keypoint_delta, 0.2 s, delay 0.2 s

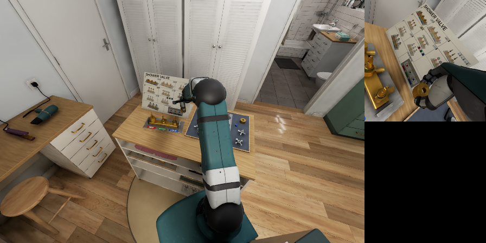R 3 639 760, 0 100 0, -15 0 99, 33, tips 15 22 124, 24 70 126, 6 71 125. Base. Head -21 46. Camera 774, 0 71 70, 100 1 0

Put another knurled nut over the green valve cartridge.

R382468477504500515495501483t501513498i499493498m500494498 B500500500
